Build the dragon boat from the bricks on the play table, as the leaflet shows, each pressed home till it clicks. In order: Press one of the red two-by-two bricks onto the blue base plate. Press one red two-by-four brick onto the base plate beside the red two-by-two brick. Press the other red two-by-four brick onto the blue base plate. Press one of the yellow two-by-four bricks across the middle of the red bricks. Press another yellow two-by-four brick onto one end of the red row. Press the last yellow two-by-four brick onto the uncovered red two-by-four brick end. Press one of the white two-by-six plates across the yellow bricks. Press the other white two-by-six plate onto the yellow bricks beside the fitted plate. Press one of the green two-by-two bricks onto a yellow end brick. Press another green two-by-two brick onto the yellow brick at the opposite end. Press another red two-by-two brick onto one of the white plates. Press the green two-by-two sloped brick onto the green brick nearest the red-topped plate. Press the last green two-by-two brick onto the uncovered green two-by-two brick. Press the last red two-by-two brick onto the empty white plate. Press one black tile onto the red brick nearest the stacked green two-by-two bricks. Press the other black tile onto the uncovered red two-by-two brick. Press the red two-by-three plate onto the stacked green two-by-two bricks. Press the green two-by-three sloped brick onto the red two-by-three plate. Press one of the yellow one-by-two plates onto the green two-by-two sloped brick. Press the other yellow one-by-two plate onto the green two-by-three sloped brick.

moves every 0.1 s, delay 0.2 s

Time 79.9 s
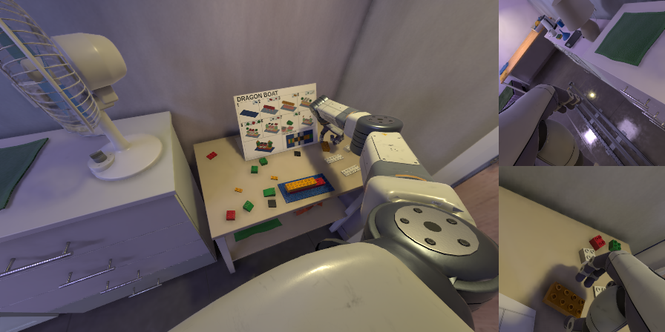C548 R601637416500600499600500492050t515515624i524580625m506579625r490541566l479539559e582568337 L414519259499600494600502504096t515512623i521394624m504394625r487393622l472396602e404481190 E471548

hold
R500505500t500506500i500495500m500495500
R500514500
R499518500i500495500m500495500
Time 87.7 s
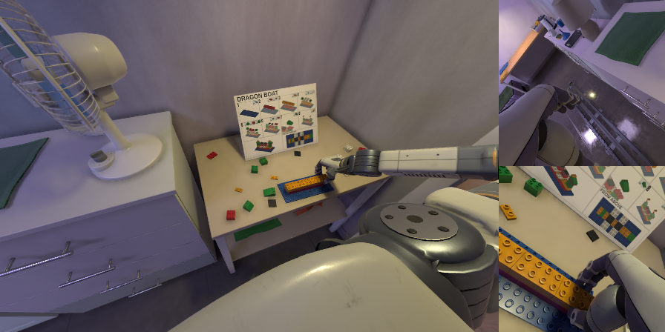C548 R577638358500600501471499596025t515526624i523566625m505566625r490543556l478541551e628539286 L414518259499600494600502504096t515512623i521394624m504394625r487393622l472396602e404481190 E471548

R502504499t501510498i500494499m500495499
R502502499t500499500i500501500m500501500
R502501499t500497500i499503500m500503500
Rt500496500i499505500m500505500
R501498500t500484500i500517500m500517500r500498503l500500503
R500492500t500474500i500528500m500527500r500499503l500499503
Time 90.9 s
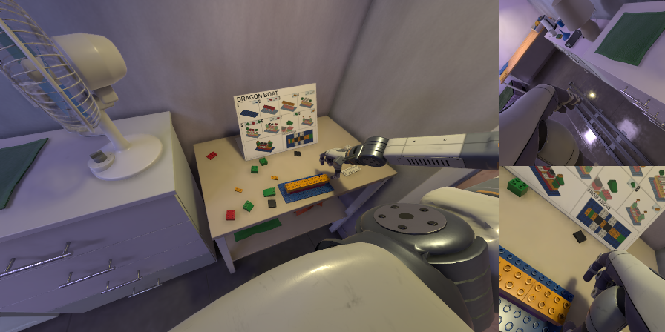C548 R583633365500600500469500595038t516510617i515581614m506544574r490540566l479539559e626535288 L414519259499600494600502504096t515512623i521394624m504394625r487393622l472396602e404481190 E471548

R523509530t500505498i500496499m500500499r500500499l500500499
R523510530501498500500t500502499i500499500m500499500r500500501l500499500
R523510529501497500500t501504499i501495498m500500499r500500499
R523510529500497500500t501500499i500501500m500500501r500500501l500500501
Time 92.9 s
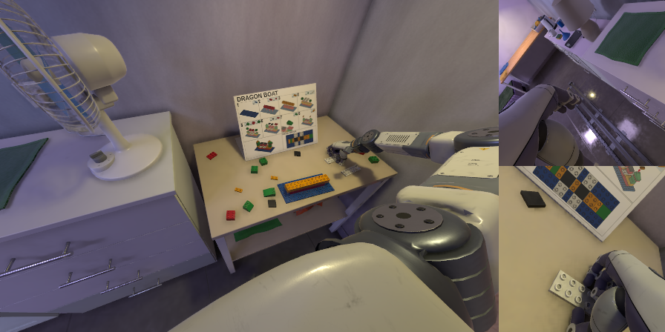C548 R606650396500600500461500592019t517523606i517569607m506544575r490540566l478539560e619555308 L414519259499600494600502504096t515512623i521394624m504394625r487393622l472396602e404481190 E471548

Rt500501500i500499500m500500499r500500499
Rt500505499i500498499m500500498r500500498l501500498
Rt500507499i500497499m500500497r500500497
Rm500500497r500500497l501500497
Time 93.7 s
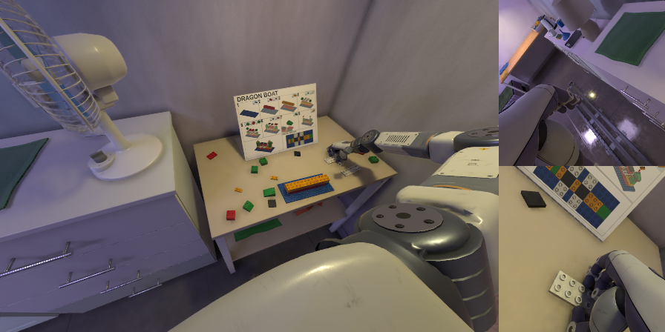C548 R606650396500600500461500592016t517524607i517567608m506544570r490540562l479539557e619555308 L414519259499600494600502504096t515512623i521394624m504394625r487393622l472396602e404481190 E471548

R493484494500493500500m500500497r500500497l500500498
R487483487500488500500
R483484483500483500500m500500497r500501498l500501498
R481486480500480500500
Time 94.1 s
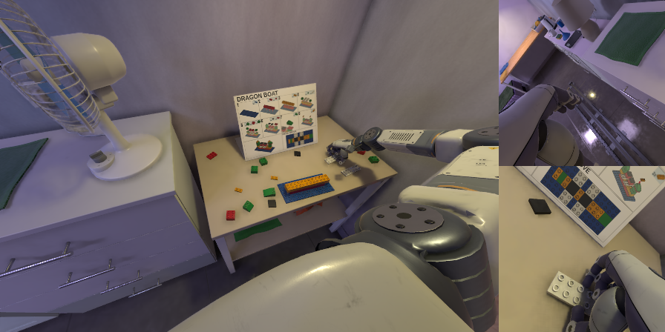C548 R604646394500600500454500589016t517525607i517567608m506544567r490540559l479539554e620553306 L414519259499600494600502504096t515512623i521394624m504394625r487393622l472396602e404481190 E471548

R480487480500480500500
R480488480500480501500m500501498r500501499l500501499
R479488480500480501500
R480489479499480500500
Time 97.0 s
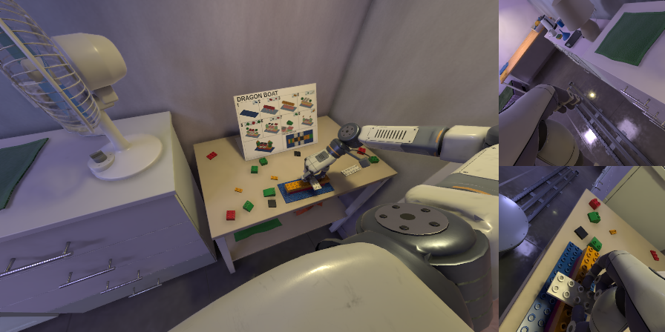C548 R564637353500600500404500473016t517525607i517567608m506545563r490542556l478542551e622549303 L414519259499600494600502504096t515512623i521394624m504394625r487393622l472396602e404481190 E471548

hold
R501501501
R502501500
R502501498
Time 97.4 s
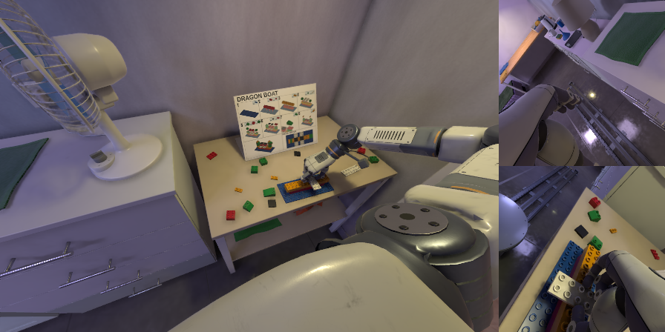C548 R564638354500600500404500473016t517525607i517567608m506545563r490542556l478542551e621549303 L414519259499600494600502504096t515512623i521394624m504394625r487393622l472396602e404481190 E471548

R500501497
R498501498
R497501500
R498501502
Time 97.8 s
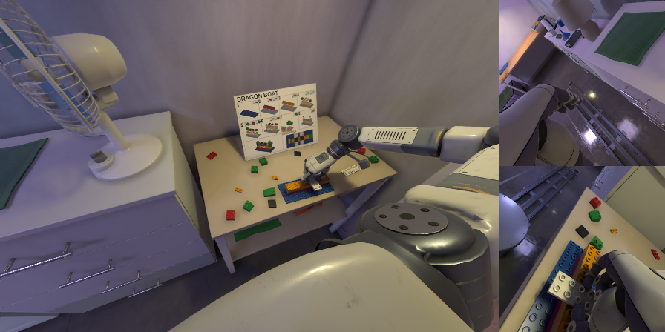C548 R564638353500600500404500473016t517525607i517567608m506545563r490542556l478542551e622549303 L414519259499600494600502504096t515512623i521394624m504394625r487393622l472396602e404481190 E471548

R500502503
R501502502
R501502500t498503498r500501500
R501504500
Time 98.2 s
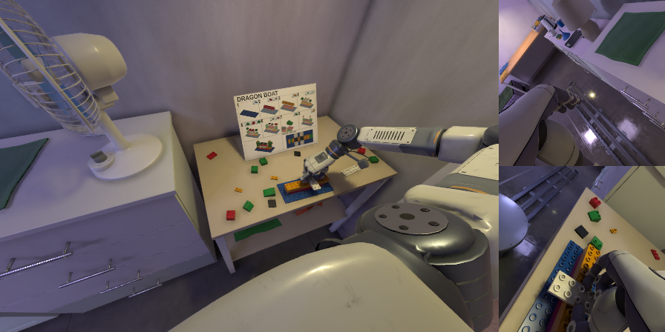C548 R564638353500600500404500473016t517525607i517567608m506545563r490542556l478542551e621549303 L414519259499600494600502504096t515512623i521394624m504394625r487393622l472396602e404481190 E471548

R501505500
hold
hold
hold
R501503500t500501499i501496499
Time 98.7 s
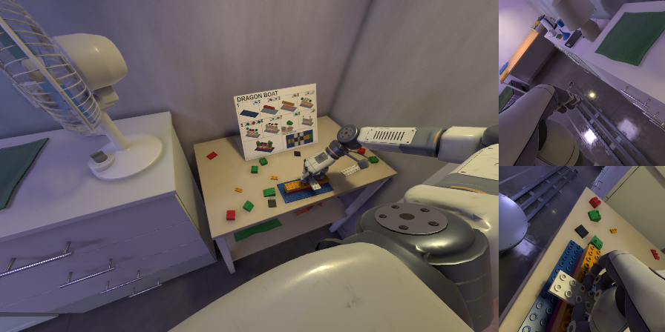C548 R564638354500600500404500473016t516525606i517567608m506545563r490543556l478542551e621550303 L414519259499600494600502504096t515512623i521394624m504394625r487393622l472396602e404481190 E471548

R501502500t500500501i500499500
Rt500498500i500502500
R501501500t499495500i499504500
R501500500t499494500i499507500m500499503r500499502l500499501
R501498500i499507500m500499506r500500504l501497503
R502494501t500499500i499506500r500499504l500499504
R505490502t501500500i500502500m500500506r500497504l501499503
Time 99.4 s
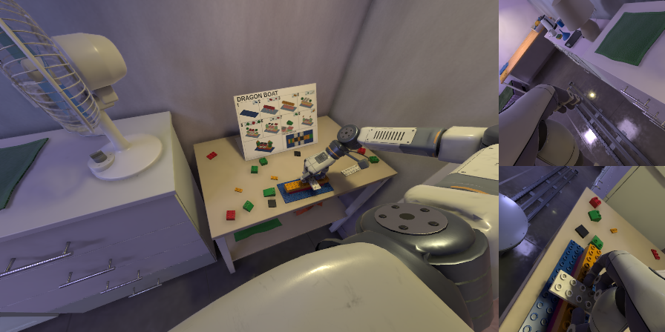C548 R564638353500600500404500473022t516521606i517571607m506544563r490543557l478542551e621549303 L414519259499600494600502504096t515512623i521394624m504394625r487393622l472396602e404481190 E471548

R513491505i500499500m500500506r500497504l501499506
R519495508r500499505
R515501506m500500503
R507506503r500500502
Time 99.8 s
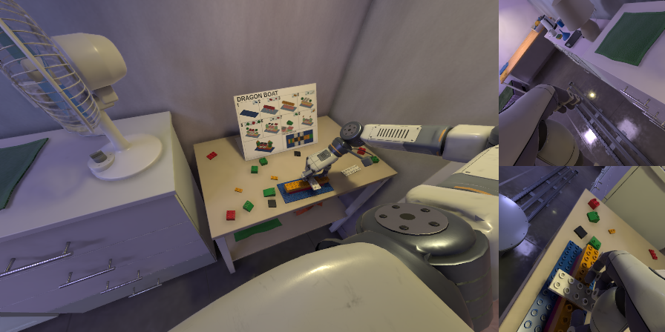C548 R566635354500600500404500473025t516519606i516576607m506543571r490540562l479539556e622548302 L414519259499600494600502504096t515512623i521394624m504394625r487393622l472396602e404481190 E471548

R501511501r500500501
R501513501
R501514501
R503515501i500500502
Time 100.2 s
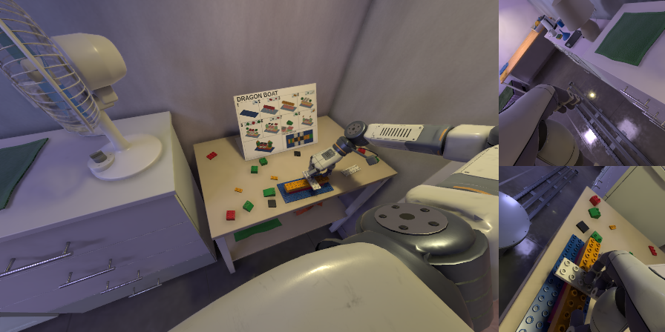C548 R570637356500600500404500473025t517519606i516574607m506543574r490540566l479539559e622549302 L414519259499600494600502504096t515512623i521394624m504394625r487393622l472396602e404481190 E471548

R503514501
R503511501i499500504
R501501500
R500491499i499501505
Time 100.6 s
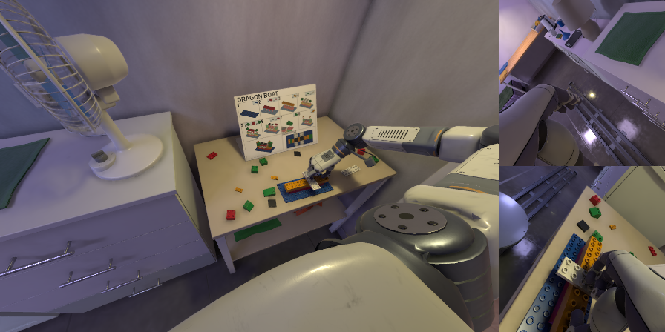C548 R570638357498600500404498473024t517519606i517574605m506543574r490540566l479539559e622550304 L414519259499600494600502504096t515512623i521394624m504394625r487393622l472396602e404481191 E471548

R500490499
R499493500
Ri500499498
hold
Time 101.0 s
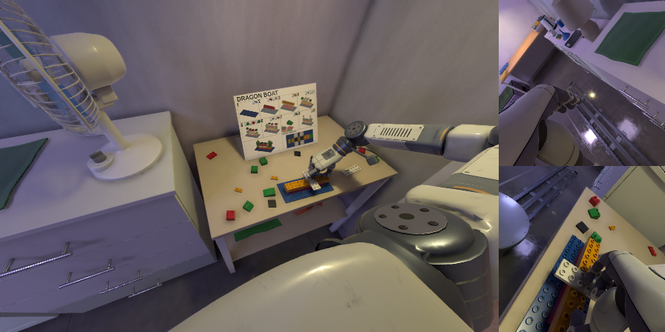C548 R570636355499600500404499473025t517519606i516575610m506543574r490540566l479539559e622548301 L414519259499600493600502504096t515512623i521394624m504394625r487393622l472396602e404481189 E471548

R500500500
R503499501500502500500t500498500i500503499
R507497502500506500500
R513496505500510500500i500502500
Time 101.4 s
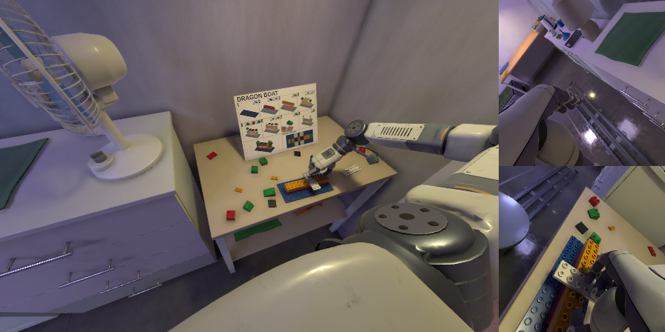C548 R570635356500600500404500473024t517519606i516574608m506543574r490540566l479539559e622548302 L414519259499600494600502504096t515512623i521394624m504394625r487393622l472396602e404481190 E471548

R518497508500515500500e505495490
R522499510500518500500e505496489
R525500511500520500500
R526502510500520500500
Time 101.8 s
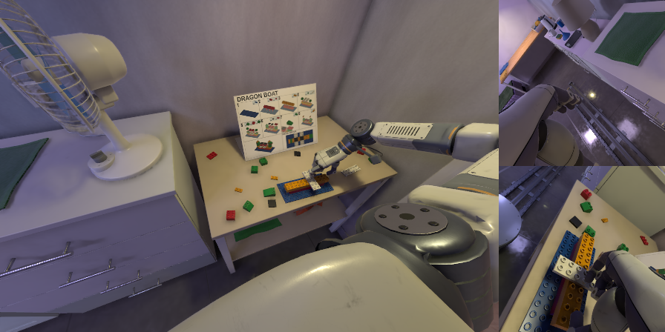C548 R575634358500600500401500485027t517518606i516576607m506543574r490540566l479539559e623546299 L414519259499600494600502504096t515512623i521394624m504394625r487393622l472396602e404481190 E471548

R526502510500521500500
R525502511500521500500
R525503511500520500500
R526504511500521499500
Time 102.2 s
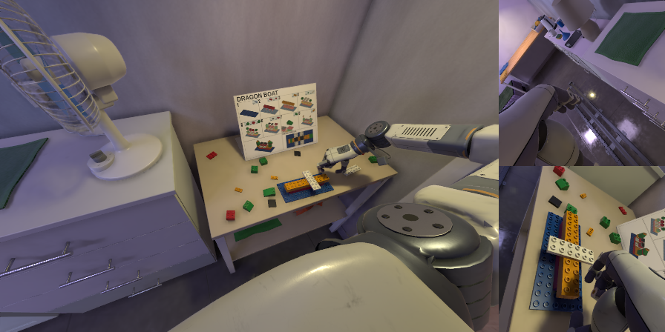C548 R585634362500600500401500514027t517518606i516576608m506543574r490540566l479539559e625544295 L414518259499600494600502504096t515512623i521394624m504394625r487393622l472396602e404481190 E471548

R525504510500520499500
R526504511500521500500
R526504511501521500500
R526505511501521500500e503503493
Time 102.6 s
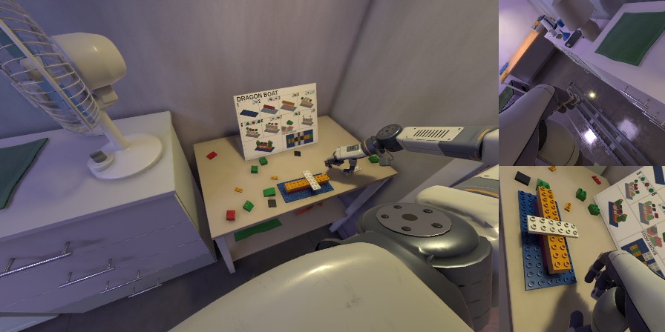C548 R595635366500600499409500542027t517518606i516576608m506543574r490540566l479539559e626542293 L414518259499600494600502504096t515512623i521394624m504394625r487393622l472396602e404481190 E471548

R525506511500520500500e503506493
R525507511500520500500e503509495
R525508511500520499500e502508497
R524509511500520499500e501506498
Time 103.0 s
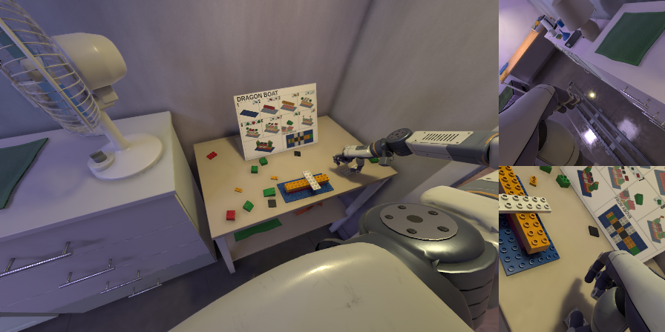C548 R606637371499600500425500566027t517518606i516576608m506543574r490540566l479539559e627543291 L414519259499600494600502504096t515512623i521394624m504394625r487393622l472396602e404481190 E471548

R522510510500518500500e500507502
R518511508500515500500e500507501
R514513505500511500500e499507504
R508511503501507499500e500506502
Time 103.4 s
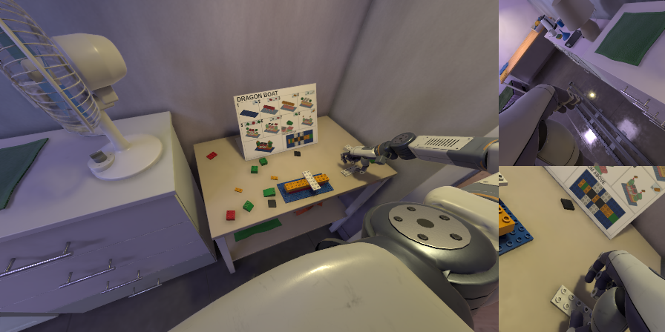C548 R615641375500600500446500584027t517518606i516576608m506543574r490540566l479539559e627546290 L414519259499600494600502504096t515512623i521394624m504394625r487393622l472396602e404481190 E471548

R504506501
hold
hold
hold
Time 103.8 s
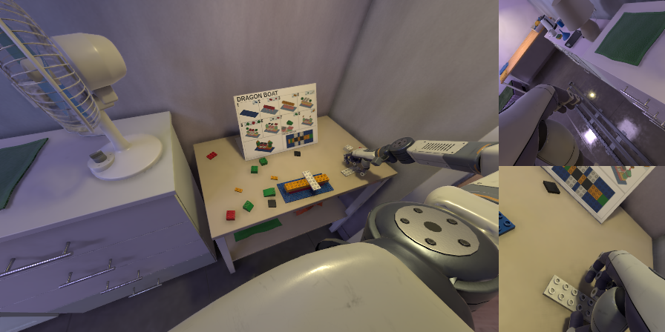C548 R619645377500600500456500590027t517518606i516576608m506543574r490540566l479539559e627549291 L414519259499600494600502504096t515512623i521394624m504394625r487393622l472396602e404481190 E471548

R499508500t500505500i500495500
R499515500
R499515500i500495500
R500510500500501500500i500495500
R500505500t500501500i500495500e501504500
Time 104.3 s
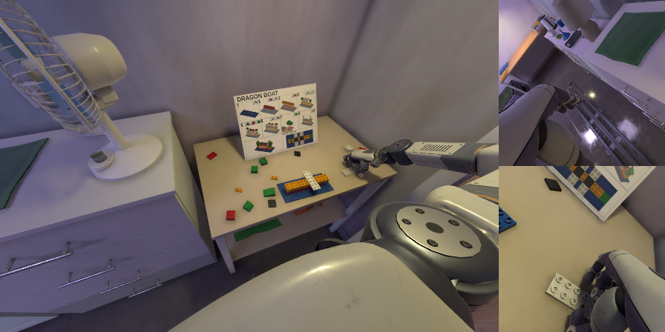C548 R619648377500600500456500590022t516521606i517573608m506543574r490540566l479539559e626550292 L414519259499600494600502504096t515512623i521394624m504394625r487393622l472396602e404481190 E471548

Rt500501500i500495500
Rt501503500i501496500
Rt500499500i500500501
Rt500502499i500498499m500500499r500500499l500501499
